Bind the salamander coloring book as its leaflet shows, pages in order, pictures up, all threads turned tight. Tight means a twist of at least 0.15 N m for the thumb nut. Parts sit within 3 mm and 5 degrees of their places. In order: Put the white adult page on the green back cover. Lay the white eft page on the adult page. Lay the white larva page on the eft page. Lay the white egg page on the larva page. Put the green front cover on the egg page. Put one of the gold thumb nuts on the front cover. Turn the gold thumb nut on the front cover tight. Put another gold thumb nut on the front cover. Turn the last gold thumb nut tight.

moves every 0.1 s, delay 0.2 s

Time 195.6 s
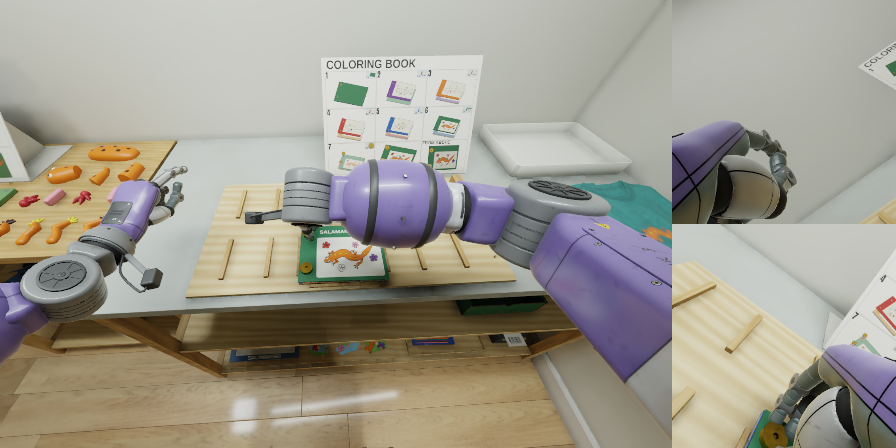C550 R485605335499600500500500600013t514532624i523563626m506556623r490543556e560557298 L419586340504566575496575434000t533422595i529390621m505460564r490462559e374546231 E497549

hold
R497499501
R499500500
hold
R499500500i498483494m500496498
hold
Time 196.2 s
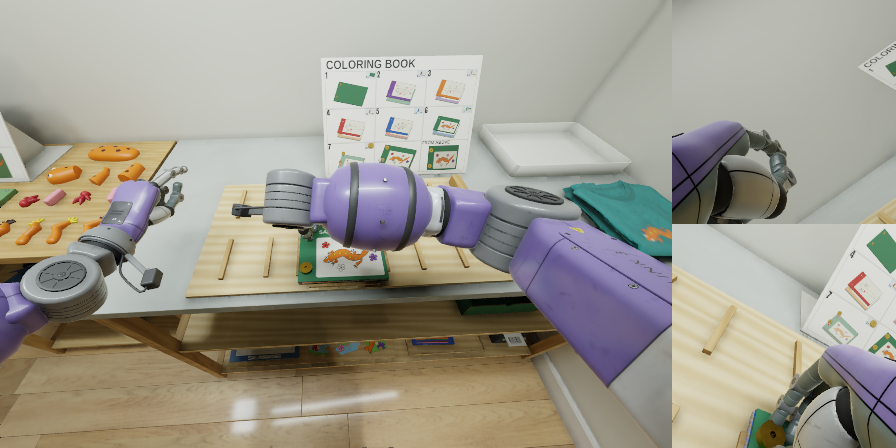C550 R485605334500600500518500598012t513532624i523563626m505555623r490543556e556559298 L419586340504566575496575434000t533422595i529390621m505460564r490462559e374546231 E497549

Rt511519494i498485495
R497499501t505508498i499494498m500501500
R496499501500499500500t500499500i499500500m500504502
R496498501t500499500i500501500m500505502
R497498501500499500500t501498500i500502500m500505502
